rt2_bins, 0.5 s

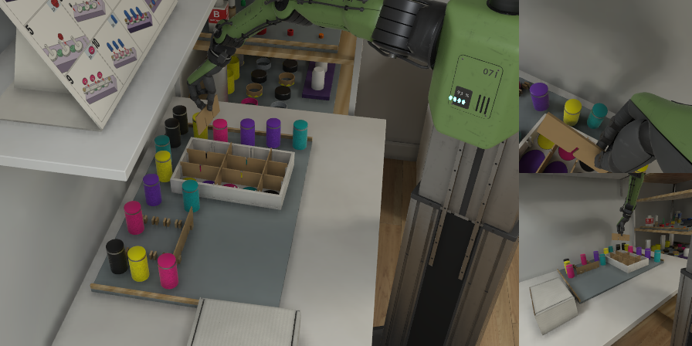R -18 -737 217, 9 27 -96, 36 -91 -22, 0, tips 15 39 125, 21 53 125, 4 54 125, -10 40 66. Base. Camera 1133 241 1293, -62 -43 -66, -57 82 0

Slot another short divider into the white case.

0 126 128 128 128 128 128 255 128 128 128 128 128 128 128 128 128 128 128 128 128 128 141
